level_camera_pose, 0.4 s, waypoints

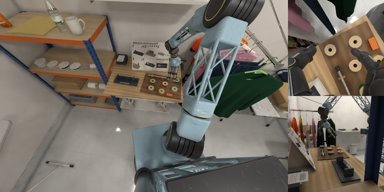R 326 675 692, 41 89 -19, -65 14 -75, 90, tips 0 -63 176, 30 125 157, 0 50 178, -30 125 157. Base. Camera 846, 0 84 54, 100 0 0
R581669423541589481435514425090t500500500i500500500m500500500r500500500 B500500500

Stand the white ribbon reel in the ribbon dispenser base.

R580675417556581481453512412074t500514500m500496500
